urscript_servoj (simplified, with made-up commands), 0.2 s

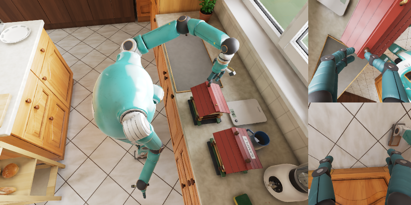R joints 34 1 143 67 164 53 -35, 2 -436 414, 0 0 -100, 1 100 0, 126, tips 0 -75 146, 12 74 147, -12 74 147. L joints 120 36 -73 75 -71 100 -82, 479 -2 1130, -1 0 -100, -87 -50 1, 23, tips 0 21 146, 12 -19 147, -12 -20 147. Torso joints 465. Base. Camera 75 -526 1866, 7 50 -86, 99 -14 0
right: servoj([0.5877, 0.0141, 2.4975, 1.1633, 2.8634, 0.9265, -0.6092])
right: rq_move(0)
right: set_thumb([0.000, -0.075, 0.146])
right: set_index([0.012, 0.074, 0.147])
right: set_middle([-0.012, 0.074, 0.147])
left: servoj([2.0942, 0.6268, -1.2746, 1.3173, -1.2318, 1.7480, -1.4306])
left: rq_move(209)
left: set_thumb([0.000, 0.021, 0.146])
left: set_index([0.012, -0.019, 0.147])
left: set_middle([-0.012, -0.020, 0.147])
set_torso([0.465])
set_base([0.000, 0.000, 0.0000])

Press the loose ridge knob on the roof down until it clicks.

left: servoj([2.0968, 0.6283, -1.2750, 1.3245, -1.2345, 1.7473, -1.4258])
left: rq_move(204)
left: set_thumb([0.000, 0.023, 0.147])
left: set_index([0.012, -0.020, 0.146])
left: set_middle([-0.012, -0.019, 0.147])
